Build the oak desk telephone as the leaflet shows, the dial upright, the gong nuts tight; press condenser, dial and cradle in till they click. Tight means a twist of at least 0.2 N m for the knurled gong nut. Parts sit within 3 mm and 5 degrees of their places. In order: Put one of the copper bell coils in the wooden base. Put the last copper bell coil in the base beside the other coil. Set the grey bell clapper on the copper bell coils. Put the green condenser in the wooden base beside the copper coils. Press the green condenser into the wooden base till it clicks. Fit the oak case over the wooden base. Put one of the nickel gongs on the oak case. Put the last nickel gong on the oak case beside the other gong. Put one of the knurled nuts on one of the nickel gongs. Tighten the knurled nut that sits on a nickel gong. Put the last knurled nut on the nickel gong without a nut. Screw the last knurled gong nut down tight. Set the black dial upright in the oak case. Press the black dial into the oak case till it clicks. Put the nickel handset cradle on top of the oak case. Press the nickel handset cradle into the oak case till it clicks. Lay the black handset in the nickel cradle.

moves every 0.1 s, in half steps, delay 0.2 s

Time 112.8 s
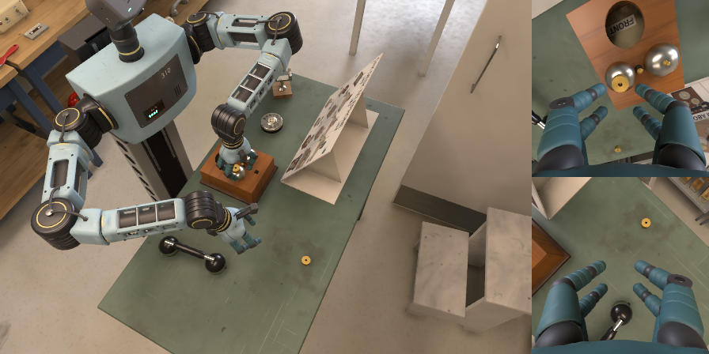C558 R477737351540591513530500405037t519474631i519526631m481526631r481473631e378686338 L468740406500600501576499565037t519527631i519474631m481474631r481527631e503674472

hold
L499500504
hold
hold
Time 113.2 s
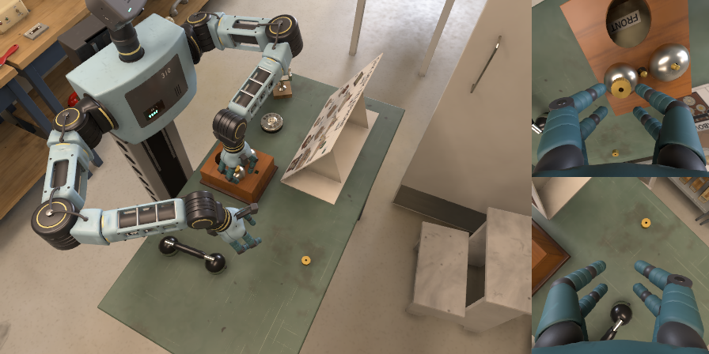C558 R477737351540591513530500405037t519474631i519526631m481526631r481473631e378686338 L468744406500600500575500566037t519527631i519474631m481474631r481527631e503675472

hold
L499500504t500488500i500512500m500512500r500488500
L498500506498502499500
L499500504498506499500t500494500i500506500m500505500r500494500
L499498504500514500500t500497499i500507498m500506498r500493498
L496500501500534500500t500491496i500516493m500513494r500487494
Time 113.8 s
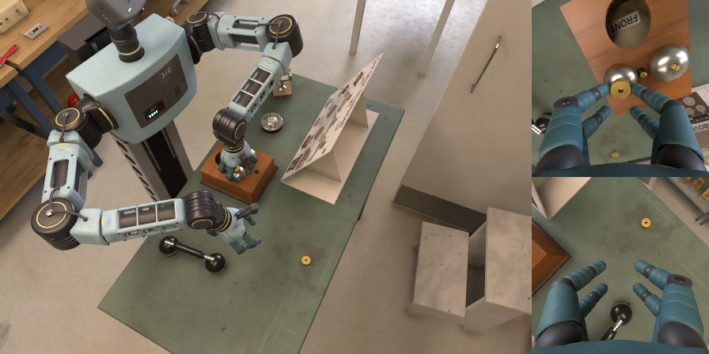C558 R477737351540591513530500405037t519474631i519526631m481526631r481473631e378686338 L468744406500600500575500566022t519519631i519481631m481481631r481519631e503675472

L492500500500556500500t500485494i500524489m500522490r500479490
L486498498500592500500t500486494i500524489m500518491
L480498498500622500500t500484494i500526488m500513494r500487494
L477498501500646500500t500485494m500511495
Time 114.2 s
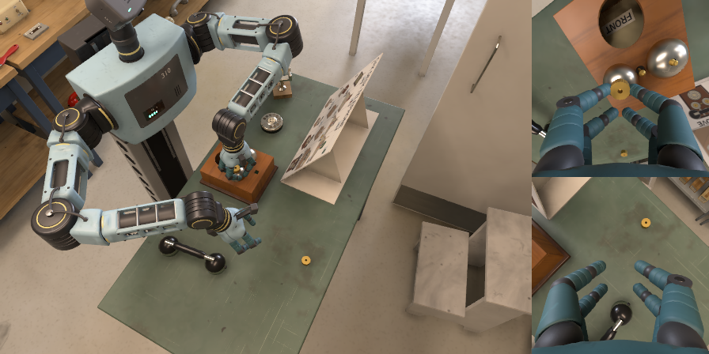C558 R477737351540591513530500405037t519474631i519526631m481526631r481473631e378686338 L467744406500600500584500554019t519517630i519482631m481493627r481507627e503676472

L474498505498656499500r500489495
L474498511498660499500e499508496
L476498516500660500500e499502498
L479498521500660500500
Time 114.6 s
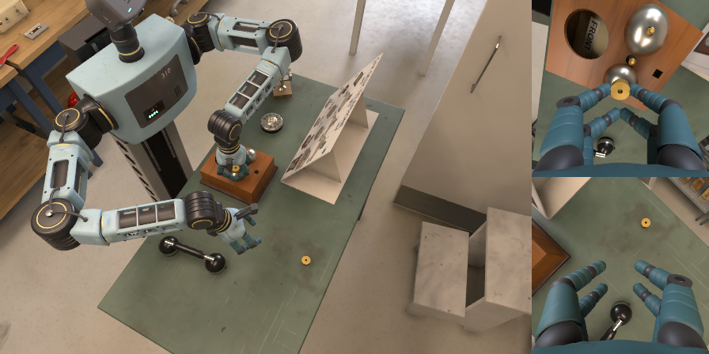C558 R477737351540591513530500405037t519474631i519526631m481526631r481473631e378686338 L464744405500600500597500476018t519517630i519483631m481494627r481506627e503678470

L482498524500660500500
L488498528500660500500
L493498529500660500500
L500498529500660500500
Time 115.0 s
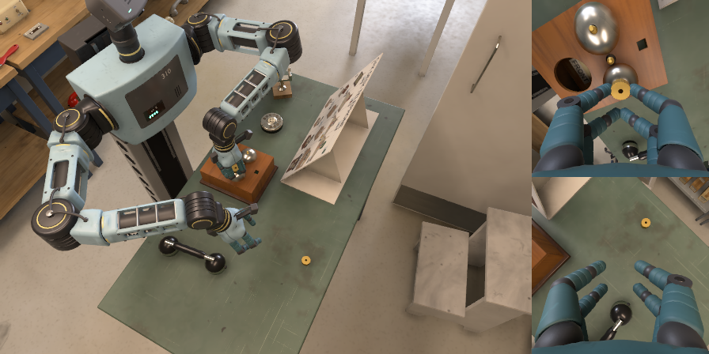C558 R477737351540591513530500405037t519474631i519526631m481526631r481473631e378686338 L461744407500600500544500410018t519517630i519483631m481494627r481506627e503679471

L504498528500660500500
L508498528500660500500
L513498525500660500500e510502524
L519498520500660500500
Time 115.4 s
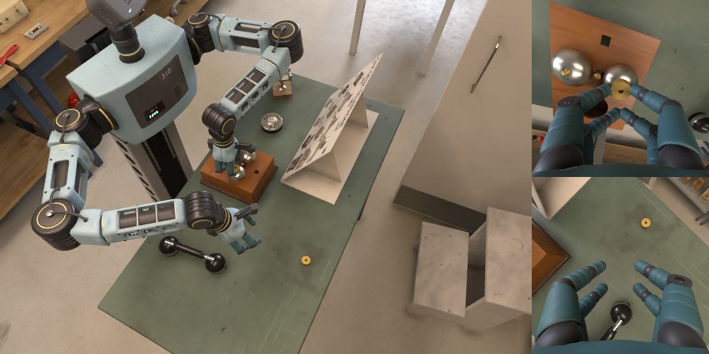C558 R477737351540591513530500405037t519474631i519526631m481526631r481473631e378686338 L461744411500600500459500409018t519517630i519483631m481494627r481506627e505681474

L520498516500660500500
L524498511498660499500
L523498507498660499500
L523498501500660500500
